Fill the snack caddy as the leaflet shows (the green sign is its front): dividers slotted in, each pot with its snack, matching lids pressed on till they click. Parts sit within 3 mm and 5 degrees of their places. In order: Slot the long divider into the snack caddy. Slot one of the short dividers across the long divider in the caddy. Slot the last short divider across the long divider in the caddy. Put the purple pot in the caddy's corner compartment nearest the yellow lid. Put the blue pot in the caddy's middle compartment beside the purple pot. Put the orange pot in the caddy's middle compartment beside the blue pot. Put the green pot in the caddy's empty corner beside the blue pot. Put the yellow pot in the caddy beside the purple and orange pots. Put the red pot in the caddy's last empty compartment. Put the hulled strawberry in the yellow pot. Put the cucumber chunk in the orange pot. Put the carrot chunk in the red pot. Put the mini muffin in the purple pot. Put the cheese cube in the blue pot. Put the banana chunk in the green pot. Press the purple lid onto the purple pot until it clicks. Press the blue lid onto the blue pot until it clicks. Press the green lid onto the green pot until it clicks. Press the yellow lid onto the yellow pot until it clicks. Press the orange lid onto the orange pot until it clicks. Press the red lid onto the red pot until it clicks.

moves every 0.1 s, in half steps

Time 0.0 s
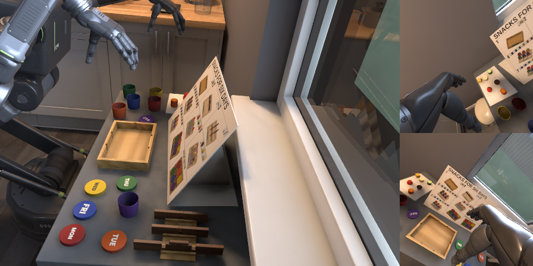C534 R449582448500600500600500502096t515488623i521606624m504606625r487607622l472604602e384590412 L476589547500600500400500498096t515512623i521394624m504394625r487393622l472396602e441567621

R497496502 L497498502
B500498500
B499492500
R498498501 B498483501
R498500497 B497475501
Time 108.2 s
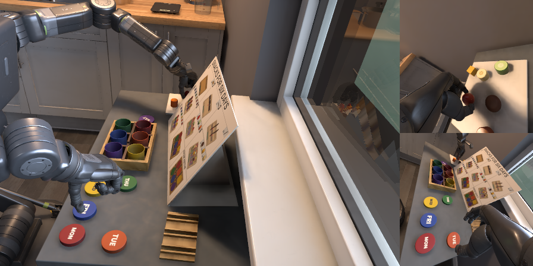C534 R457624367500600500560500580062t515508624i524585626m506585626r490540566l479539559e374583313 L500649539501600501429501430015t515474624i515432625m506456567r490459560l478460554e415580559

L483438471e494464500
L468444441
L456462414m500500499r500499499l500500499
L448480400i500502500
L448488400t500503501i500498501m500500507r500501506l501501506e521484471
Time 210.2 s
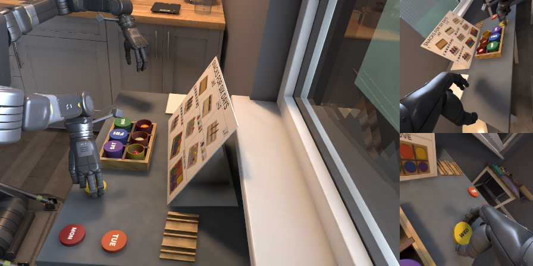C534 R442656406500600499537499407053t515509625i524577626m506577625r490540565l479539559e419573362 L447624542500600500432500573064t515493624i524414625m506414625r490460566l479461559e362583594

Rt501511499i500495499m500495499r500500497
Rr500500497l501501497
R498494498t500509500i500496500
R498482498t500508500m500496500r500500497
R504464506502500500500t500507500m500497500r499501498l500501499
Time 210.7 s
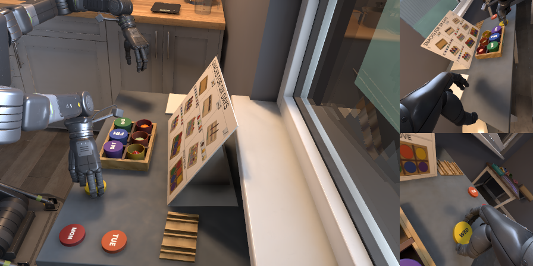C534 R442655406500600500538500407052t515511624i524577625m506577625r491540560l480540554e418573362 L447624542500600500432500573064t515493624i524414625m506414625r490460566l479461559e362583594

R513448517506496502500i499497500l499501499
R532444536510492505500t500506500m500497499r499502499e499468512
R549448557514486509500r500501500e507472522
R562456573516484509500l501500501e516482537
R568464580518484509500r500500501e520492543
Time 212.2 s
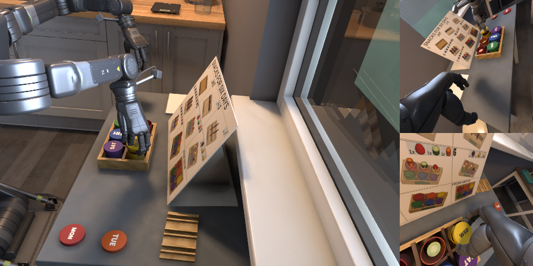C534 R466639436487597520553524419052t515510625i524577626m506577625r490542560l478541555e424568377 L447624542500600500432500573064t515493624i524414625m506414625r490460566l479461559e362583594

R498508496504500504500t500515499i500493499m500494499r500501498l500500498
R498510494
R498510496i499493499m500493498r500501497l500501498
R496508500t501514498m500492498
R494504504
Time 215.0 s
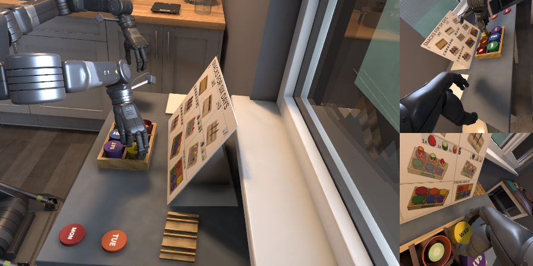C534 R465645437497600501555502416050t515511624i524576625m506576625r490543556l478542551e427569388 L447624542500600500432500573064t515493624i524414625m506414625r490460566l479461559e362583594

Rt500504500i500498500m500498500
Rt500499500i500501500m500501500
Rt500499500i500501500m500501500
Rt500498500i500502500m500502500
R498496498t500498500i500502500m500502500
R498480498t500495500i500507500m500507500r500499501l500499501
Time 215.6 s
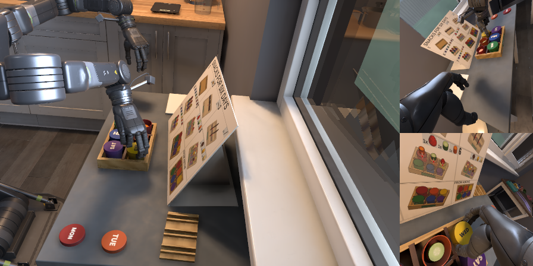C534 R465645437498600501555502417056t515508624i524579625m506579625r490543556l478542551e427569388 L447624542500600500432500573064t515493624i524414625m506414625r490460566l479461559e362583594

R498464494t500493500i500510500m500510500r500498504e492474496
R498464470500490500500t500497500r500499504l501498505
R497476440500480500500m500505500r500499507l501499504
R496494412500468500500
R497504398502462500500r500499504l501500502
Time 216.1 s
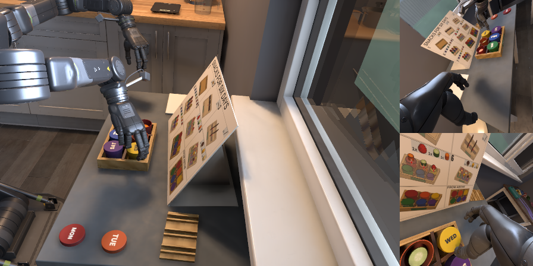C534 R465639428498600501565502424070t515504624i524589625m506589625r490540564l478540555e423564376 L447624542500600500432501573064t515493624i524414625m506414625r490460566l479461559e362583594

R497512392500460500500r500500502e446504383
R497514394500460498500l500500502e436506385
R495514394500458498500r500500501l500500502e426512388
R495514394500458498500e416526388
R495512392500458498500l500500502e407546393
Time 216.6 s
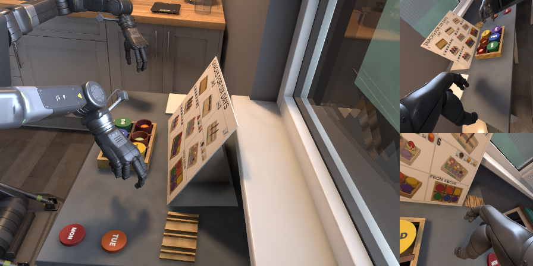C534 R465643402499600500587501451070t515504624i524589625m506589625r490540566l478539558e407567348 L447624542500600500432501573064t515493624i524414625m506414625r490460566l479461559e362583594

R495516392500460498500
R498516392500460498500
R497514394500458498500e397550431
R497514400500460498500l501500500
R497516406500464498500
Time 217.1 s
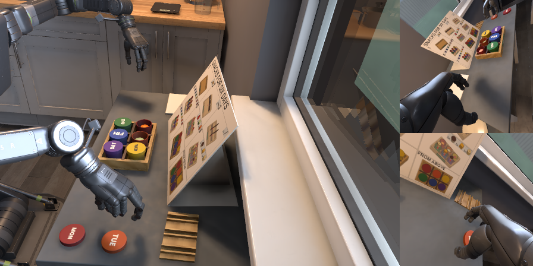C534 R464647376499600500599501483070t515504624i524589625m506589625r490540566l478539560e382579328 L447624542500600500432501573064t515493624i524414625m506414625r490460566l479461559e362583594

R498518426500472498500
R499518444500478500500
R498512470
hold
hold
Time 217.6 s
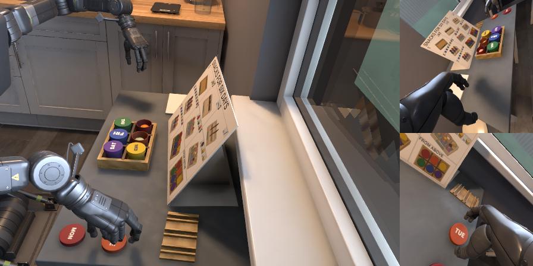C534 R464651364499600500600501499070t515504624i524589625m506589625r490540566l479539560e374583325 L447624542500600500432500573064t515493624i524414625m506414625r490460566l479461559e362583594

hold
hold
hold
R498496504
hold
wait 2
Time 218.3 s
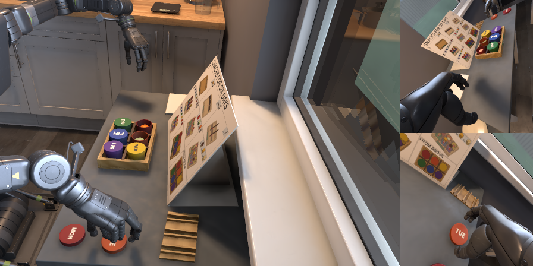C534 R464650365500600500600500499070t515504624i524589625m506589625r490540566l479539560e374583325 L447624542500600500432500573064t515493624i524414625m506414625r490460566l479461559e362583594

R498516500t500503500i500497500m500497500
R500532500500498498500t500505500i500495500m500495500
R498534500t500505500i500495500m500495500
R500522500t500505500i500495500m500495500
Rt500504500i500495500m500495500
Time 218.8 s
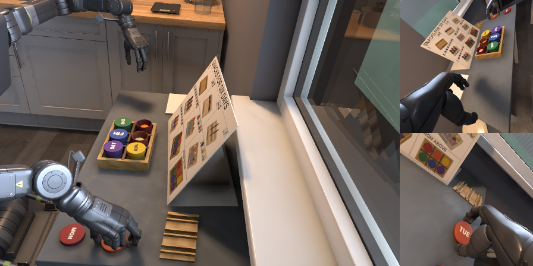C534 R464656365500600500600500500059t515509624i524582625m506583625r490540566l479539560e375584325 L447624542500600500432500573064t515493624i524414625m506414625r490460566l479461559e362583594

R498502500t500504500i500495500m500495500
Rt500505500i500495500m500495500
Ri500495500m500495500
Rt500501500i499500500m500495500
Ri500501500m500495500
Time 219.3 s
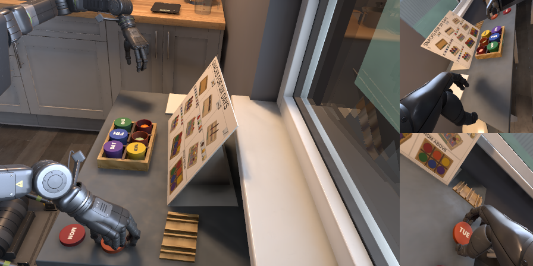C534 R464656365501600500600499500054t515510624i524578625m506578625r490540566l479539560e375584325 L447624542500600500432500573064t515493624i524414625m506414625r490460566l479461559e362583594

Rt500505500i500498500m500499500
Rt500510499i500495499m500498499r500500497l500500498
Rt500511499m500497499
Ri499495499m500496499r500500497l501500497
Ri499495500r500500497
R498494500t501509500i499496500r500500497l501500498
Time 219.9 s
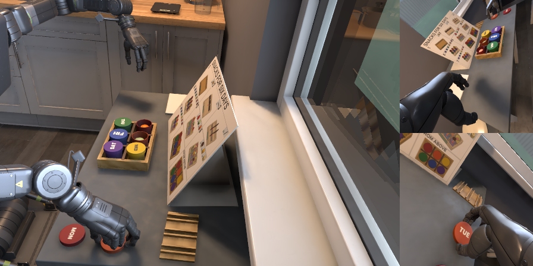C534 R464656365500600500600500500052t515511624i524577625m506578625r490540562l479539557e375584325 L447624542500600500432500573064t515493624i524414625m506414625r490460566l479461559e362583594

R498482500t501508500m500497500r500500497l500500498
R500460504498498500500t500507500l500500498
R499438512498492502500t500506500i500496500r500501498l500501498
R500430534498484504500i500497500m500498500l500501499
R501436566498478506500r499502500
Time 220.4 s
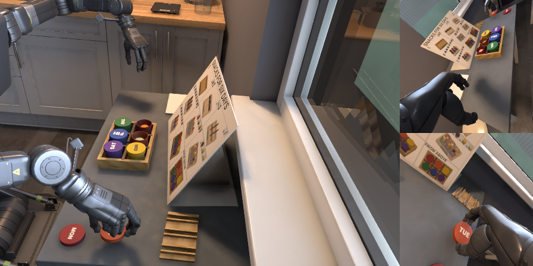C534 R464646367499600499600501504052t515511624i524577626m506578625r491541559l479540554e374582325 L447624542500600500432500573064t515493624i524414625m506414625r490460566l479461559e362583594

R501452596498474508500
R502470610497474510500l500500501
R504482614498474508500e576466540
R502490616496474508500e576462546
R502490616498474508500
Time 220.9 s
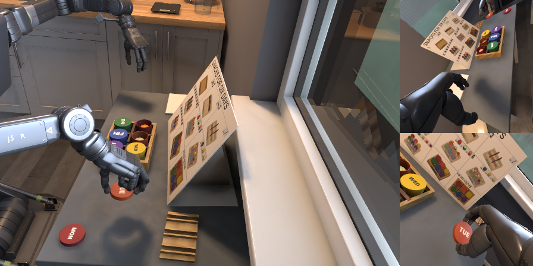C534 R465639393493600496596508526052t515511624i524578626m506578626r490542560l478541554e390575333 L447624542500600500432500573064t515493624i524414625m506414625r490460566l479461559e362583594

R500492614498474508500r500500501
R502496614498474508500
R504494614498474506500e574480572
R502494614498474508500e570480576
R502492614498472508500e566480581
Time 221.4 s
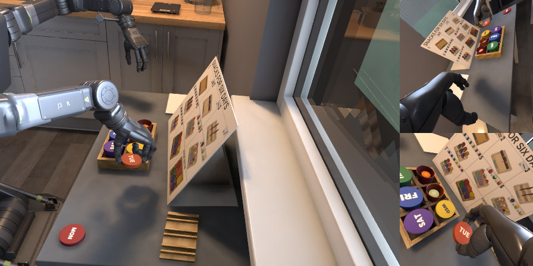C534 R466638421487599491587516546052t515511624i524578626m506578626r490542560l478541555e408570349 L447624542500600500432500573064t515493624i524414625m506414625r490460566l479461559e362583594

R502494614498472508500
R502492614500474506500
R501496608500476506500
R501496598498478506500
R500502580498482506500e534504574
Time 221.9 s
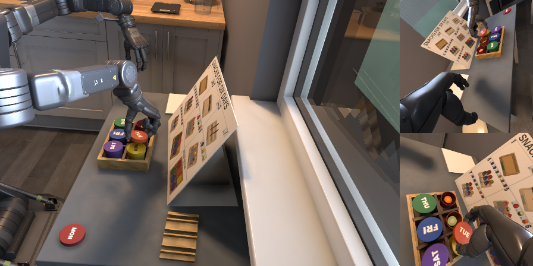C534 R466638448484598485574522563052t515511624i524578626m506578626r490542561l478541555e422569370 L447624542500600500432500573064t515493624i524414625m506414625r490460566l479461559e362583594

R501506562500486504500e523502557
R500508536500492502500e514504537
R499502516
hold
R498498498502500498500
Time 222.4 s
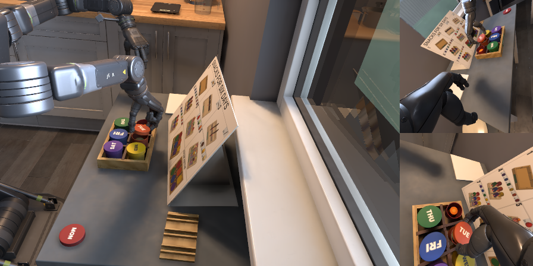C534 R467639457482597483569524568052t515511624i524578626m506578626r490542561l478541555e425569378 L447624542500600500432500573064t515493624i524414625m506414625r490460566l479461559e362583594

R498498498
hold
hold
hold
R498498496
R498498494
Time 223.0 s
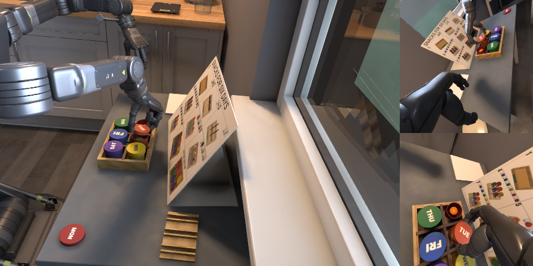C534 R467639457483597484569523568052t515511624i524578626m506578626r490542561l478541555e425570378 L447624542500600500432500573064t515493624i524414625m506414625r490460566l479461559e362583594

hold
hold
hold
Rt500507500m500496499
R498502498498500498500t500512499i499494499m500494498r500500499
R498506498498498496500t500514499i499493499m500493498r500501497l500500498
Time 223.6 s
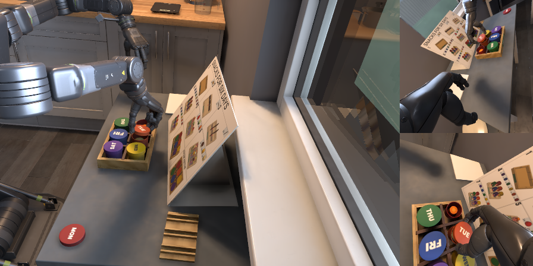C534 R467639456484597483569523568051t515511625i524577625m506577625r490542560l478541554e425570377 L447624542500600500432500573064t515493624i524414625m506414625r490460566l479461559e362583594

R498510500t501515498l500501498
R496510500500500498500i500493499r500501497l500501498
R496510498l500501498
R494506494
R492502492502500498500
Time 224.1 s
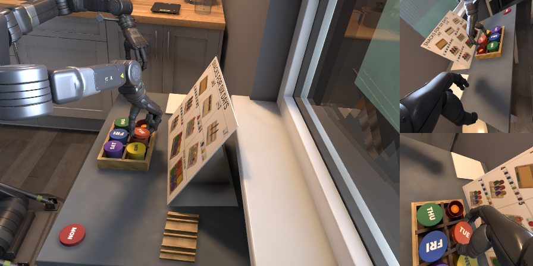C534 R466642456485597483570523568051t515512624i524577625m506577625r490543557l478542551e425570377 L447624542500600500432500573064t515493624i524414625m506414625r490460566l479461559e362583594

R492500492508500492500
R492500492513500485500
R492502492515500483500
R492502492517500483500
R492504492519500483500
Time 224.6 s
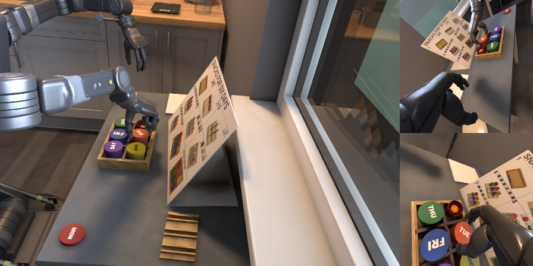C534 R465643455497600494571506570051t515512624i524577625m506577625r490543556l478542551e422572370 L447624542500600500432501573064t515493624i524414625m506414625r490460566l479461559e362583594

R492504494517500485500
R496504498
hold
R502504502
R500506500
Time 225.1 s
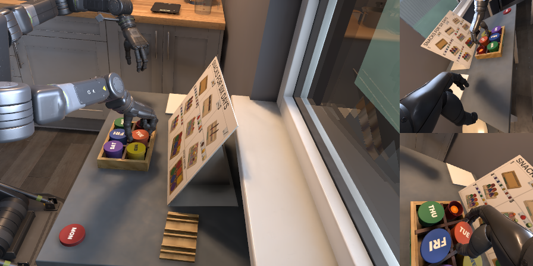C534 R465644455502600500571499570051t515512624i524577625m506577625r490543556l478542551e421574366 L447624542500600500432501573064t515493624i524414625m506414625r490460566l479461559e362583594

R500508500
R498506498
hold
hold
R500502498
R500500498
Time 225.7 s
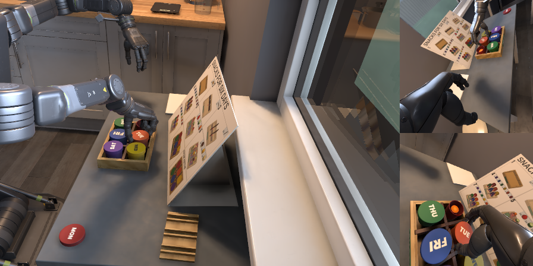C534 R465645455502600500571499570050t515512624i524577625m506577625r490543557l478542551e421575366 L447624542500600500432500573064t515493624i524414625m506414625r490460566l479461559e362583594

hold
R500500498
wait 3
Rt500507500i499497500m500497500
R498500498500498498500t500499500i500499500m500499500
Ri500501500m500501500e500494502
Rt500499500i500502500m500502500
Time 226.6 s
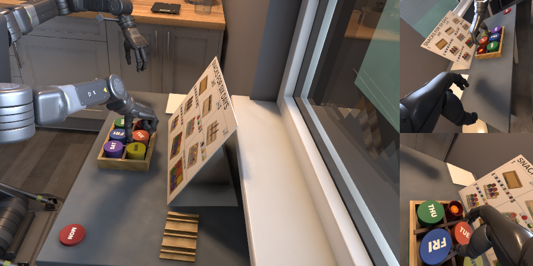C534 R466645455503600500571498570053t515509624i524577625m506578625r490543556l478542551e421575366 L447624542500600500432500573064t515493624i524414625m506414625r490460566l479461559e362583594

Rt500499500i500503500m500503500
R498496498t500498500i500503500m500503500
R498480498t500493500i500510500m500509500r500499502l501498502
R496464494t500494500m500509500r500497504l500499503
R490460469500502500500t500497500r500498506l501498506
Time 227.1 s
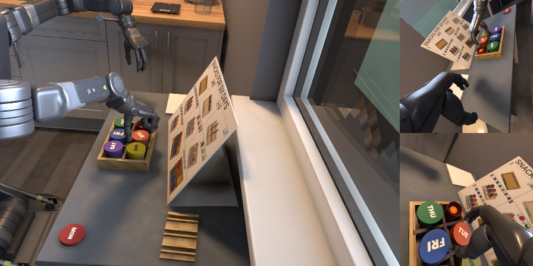C534 R466643455503600500571498570065t515505624i524585626m506585625r490542558l478541552e421573366 L447624542500600500432500573064t515493624i524414625m506414625r490460566l479461559e362583594

R481470439i499502500l500500504
R473484406t500501500
R466494390500500502500r500500502l500500502e434500411
R462502382r500500502e423508406
R462504382r500500502e414512410
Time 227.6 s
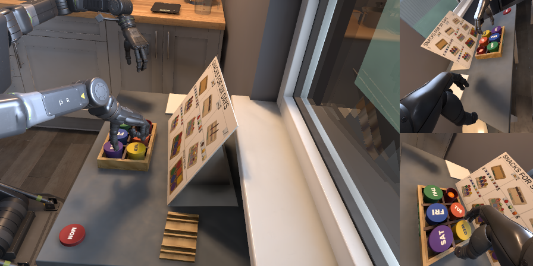C534 R459639434503600500572498570070t515504624i524589626m506589625r490540564l478540558e407572347 L447624542500600500432501573064t515493624i524414625m506414625r490460566l479461559e362583594

R464506382500500502500r500500502l501500501e408518415
R464504380
R464506380
R462506382500498502500l500499501
R464506382
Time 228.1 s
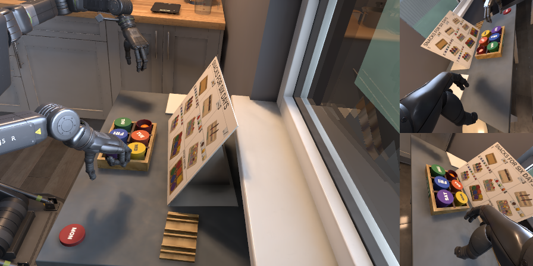C534 R451640405502600500571499570070t515504624i523589626m506589625r490540566l479539559e383579329 L447624542500600500432501573064t515493624i524414625m506414625r490460566l479461559e362583594

R464504382500500502500
R464506382
R464510382
R466520390498500502500
R471528406
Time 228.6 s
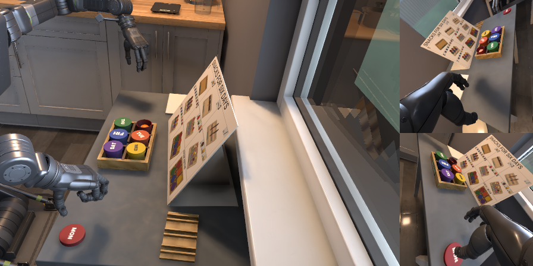C534 R442643376501600500572499570070t515504624i523589626m506589625r490540566l478539560e358588321 L447624542500600500432500573064t515493624i524414625m506414625r490460566l479461559e362583594

R479536437
R488540465500500502500
R497528488
hold
hold
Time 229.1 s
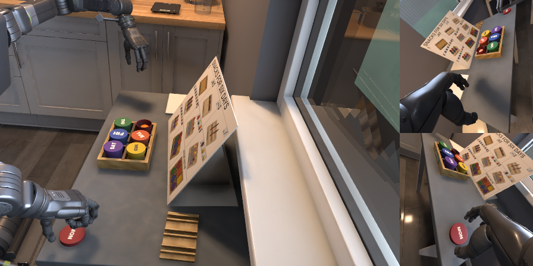C534 R439650367500600500572500570070t515504624i523589626m506589625r490540566l478539560e353590321 L447624542500600500432500573064t515493624i524414625m506414625r490460566l479461559e362583594

hold
R498498500
hold
R498508500t500506500i500496500m500495500
R500524502
R500534502i500496500m500495500
R500528502t500505500i500496500m500495500
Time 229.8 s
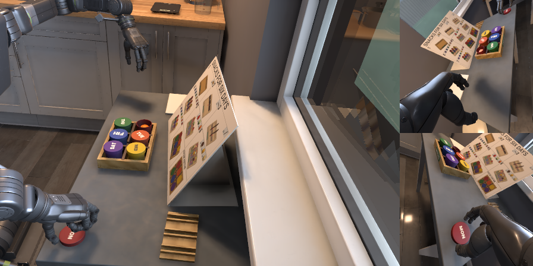C534 R439654367500600500572500570060t515510624i523585626m506584625r490540566l478539560e354589321 L447624542500600500432500573064t515493624i524414625m506414625r490460566l479461559e362583594

R500516500t500505500i500495500m500495500
Rm500495500
Rt500504500i500495500m500495500
Rt500499500i500495500m500501500
Ri500495500m500501500
Rt500503500i500499500m500499500
Rt500508500i500498500m500496500r500500498l501501498
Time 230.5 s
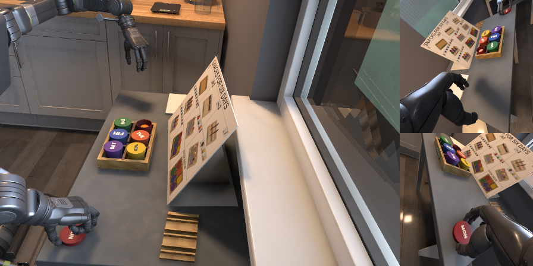C534 R440656368500600500572500570054t515511624i524580626m506580625r490540566l478539560e354589321 L447624542500600500432500573064t515493624i524414625m506414625r490460566l479461559e362583594

Rt500511499i500497499m500495499r500500497
Rt500510499r500500497l501500497
Ri499495499m500495499r500500497l501500497
R498502500r500500497
R498500500
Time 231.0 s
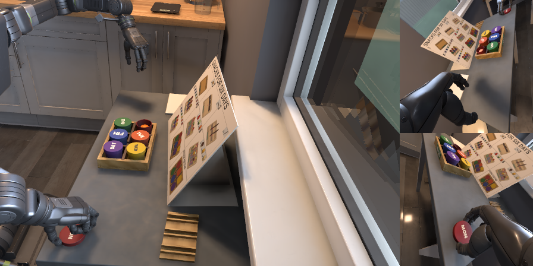C534 R439656368500600500572500570052t515513624i524580625m506579625r490540561l479540555e354589321 L447624542500600500432500573064t515493624i524414625m506414625r490460566l479461559e362583594

R498488500t500508500i500497501m500496500r500500497l500500498
R498472502t500507500m500497500l500500498
R501446510500500500500t501506500i500497500r500501498l500501498
R505430524498498502500l500501499
R515430555496498504500r500502500l500501500
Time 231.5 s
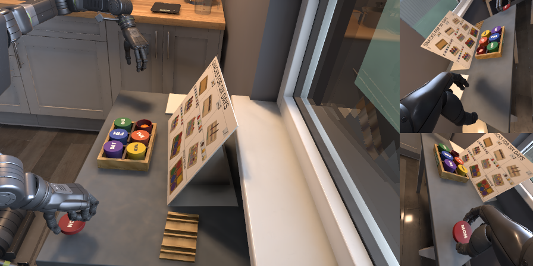C534 R440646370499600499571501570052t515513625i524580625m506579625r490541559l479541553e354589321 L447624542500600500432500573064t515493624i524414625m506414625r490460566l479461559e362583594

R522446587496500506500t500505500i499498500
R528464610494500506500l500500501e595462517 Le500500502
R530480618494500506500r500500501e607456523
R532488618494500506500m500498499e614448536
R528494618496500506500e614454548
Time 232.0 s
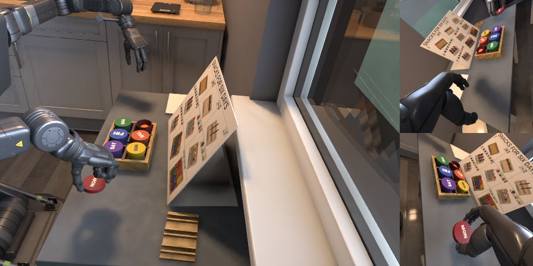C534 R447640397494600494571509570052t515512625i523580626m506579625r490542560l478541554e376580326 L447624542500600500432500573064t515493624i524414625m506414625r490460566l479461559e362583594

R530492618496500504500e613452560
R528494618496500504500
R528494618496500504500
R528494618496500504500
R530494618496500504500e593472597
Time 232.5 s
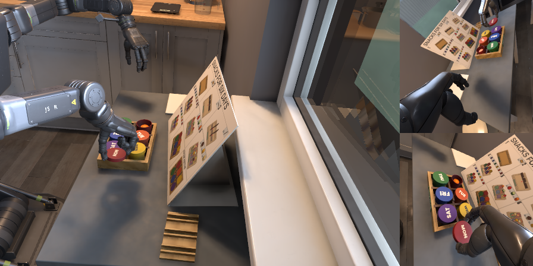C534 R454638426490599490570514570052t515513625i523580626m506579625r490542560l478541554e403571343 L447624542500600500432500573064t515493624i524414625m506414625r490460566l479461559e362583594

R530494618496500504500e585472604
R530492616496500504500
R528492616496500504500
R528494616496500504500
R528494616496500504500e550498619
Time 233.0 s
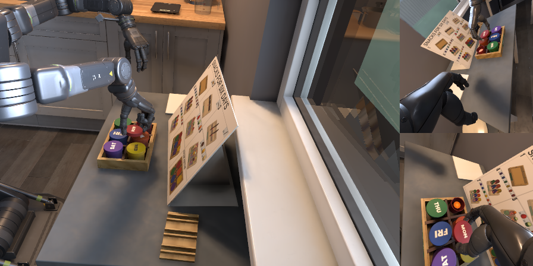C534 R462637454486598485569521569052t515513625i523580626m506579625r490542560l478541554e421567370 L447624542500600500432500573064t515493624i524414625m506414625r490460566l479461559e362583594

R527496607496502504500e538500612
R523498595e529504604
R518504573498500502500e520510583
R513506553
R507506526
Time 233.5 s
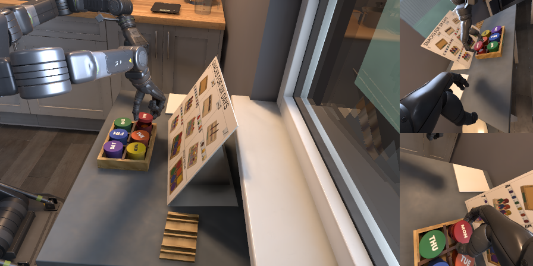C534 R467639474483597483569524568052t515513625i523580626m506579625r490542560l478541554e428568393 L447624542500600500432500573064t515493624i524414625m506414625r490460566l479461559e362583594

hold
hold
hold
R498498498500500500500
R498500498t499509499i500496500m500496500
R498504498498500502500t500514498i500493499m500494499r499500499l500500499
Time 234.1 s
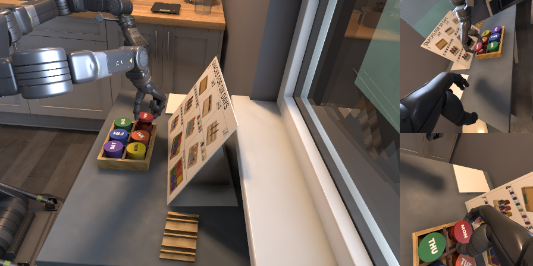C534 R467639474483597483569524568052t515513625i523580626m506579625r490542560l478541554e428569394 L447624542500600500432501573064t515493624i524414625m506414625r490460566l479461559e362583594

R498508496496500504500r499501498l500501498
R498510496496500504500t501514498i500492499m500492499r500501497
R498512498l500501498
R498508496m500493499r500501498
R494504494
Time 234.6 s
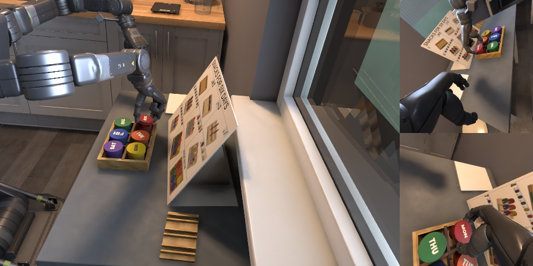C534 R467642474481596481568527568050t515514624i524579625m507578625r490543557l478542551e429570396 L447624542500600500432500573064t515493624i524414625m506414625r490460566l479461559e362583594

R492500492502500496500
R492500492508500490500
R492500492515500485500
R490502492517500485500
R492502492517500483500
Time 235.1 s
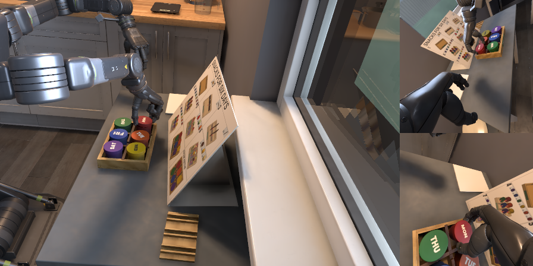C534 R466642473489599488570516569050t515514624i524579625m507578625r490543556l478542551e428570389 L447624542500600500432501573064t515493624i524414625m506414625r490460566l479461559e362583594

R492504492517500483500
R494504496515500487500e495502476
R496504498
R500502500
R500504502t502514498i498493499
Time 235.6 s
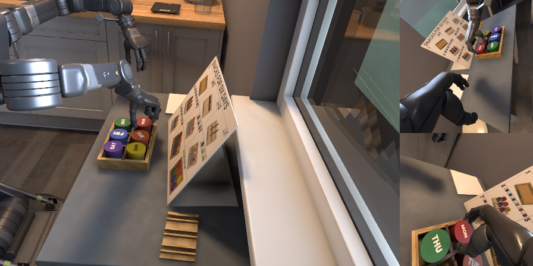C534 R465644472497600497571504570050t515514624i524579625m507578625r490543556l478542551e427570384 L447624542500600500432501573064t515493624i524414625m506414625r490460566l479461559e362583594

R500506500
R500508500
R500506498
hold
R498502498
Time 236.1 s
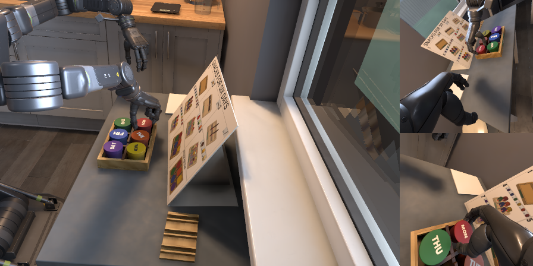C534 R466645473497600497571504570050t515513624i523579625m506578625r490543556l478542551e427571385 L447624542500600500432501573064t515493624i524414625m506414625r490460566l479461559e362583594

hold
hold
R496500492
R495498488
hold
hold
